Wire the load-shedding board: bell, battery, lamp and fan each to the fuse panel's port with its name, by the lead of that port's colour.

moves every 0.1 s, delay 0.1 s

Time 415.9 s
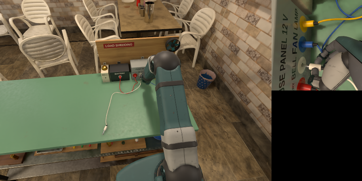C549 R510686443444543571562578502002t517533607i519557609m507543567e527578344 E485549

Rt501505498i500494497
Rt502513493i502487492
Rt503522487i504480486
R500500502t505527481i506475480m500501498
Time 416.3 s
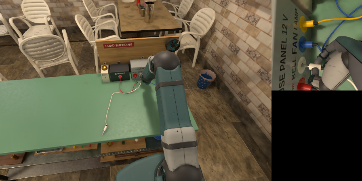C549 R510686443444543571562578502002t517534607i520557609m507543567e527578344 E485549

R500500503
R500500504m500500497
R500501505m500501498
R499501508m500501498
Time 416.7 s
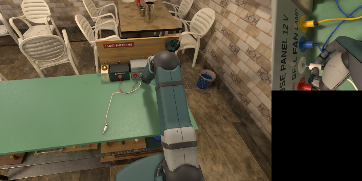C549 R510686444444543571562578502001t517535606i518558609m507544565e527578344 E485549

R498501512
R498500515
R498501515
R498501515
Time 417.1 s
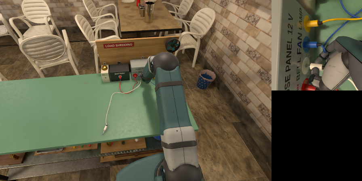C549 R510686446444543571562578502002t516535606i518557609m507545563e527579345 E485549

R498501517
R498501514
hold
hold
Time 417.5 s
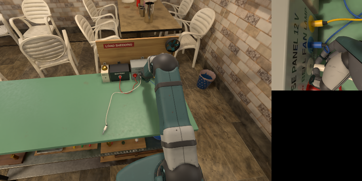C549 R510686449444543571562578502002t515535606i518557609m507546561e526581346 E485549

R499501504t506526483i506475480
R500501499t505518489i504483487m500498504
R500502497t503504497i501497495m499498508
R501502495t503496500i500505498m499497510
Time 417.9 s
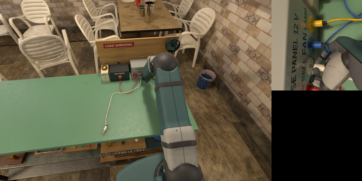C549 R510686448444543571562578502002t515535606i518557609m507545562e526580345 E485549

R501502491t502495500i499506498m499499511
R501503487t501495501i499505499m500501510
R501503486i499504500m500501508
R501503487t500504500i500497501m500501505
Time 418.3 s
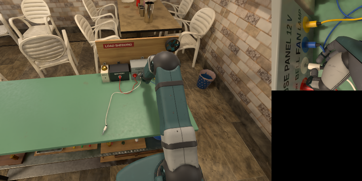C549 R510685444444543571562578502009t518530606i518564607m506543573e526578344 E485549

R503502491m500500501
R503500495i501495500m500500499
R501500499t500502500i501495500
R500500501i501495500m500500499
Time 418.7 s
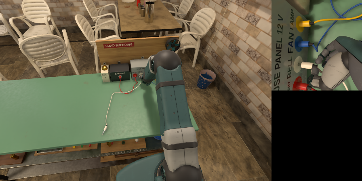C549 R511686441444543571562578502003t518534606i518560608m506543575e527576343 E485549

R500500503t500501500i501495500
R500500505t500497500i500497500
R499500508t500502499i500496498m500500499
R498501509t500504498i500495497m500500498
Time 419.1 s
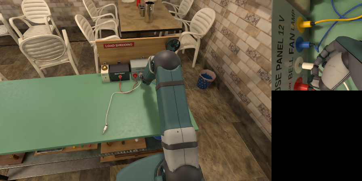C549 R511686442444543571562578502002t517533606i519556609m506543574e527577343 E485549

R498499510i501496498m500500497
R498500512
R498500513t502504499i501494497m500500498
R498501510t502505498i501493496m500500498
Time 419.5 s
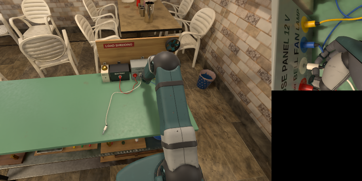C549 R510686445444543571562578502002t516534606i519557608m506544570e527578344 E485549

R498500509
Rt502507497i501492496
hold
R498501507
Rt503508496i502491495m500500501
R498501510
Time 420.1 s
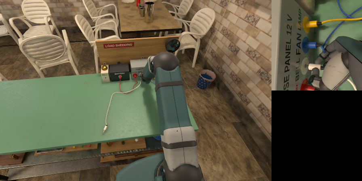C549 R510686446444543571563578502002t516534606i518557608m506544568e527579345 E485549

R497501512t503510496i502490495m500500499
hold
R497501509t503511495i502489494
hold
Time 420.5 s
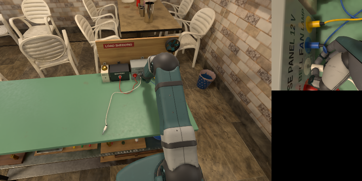C549 R510686447444543571563578502002t516534606i519557608m507544565e526580346 E485549

Rt503512494i502487493
hold
R498502508
R498501511t503514493i497487491m500500501
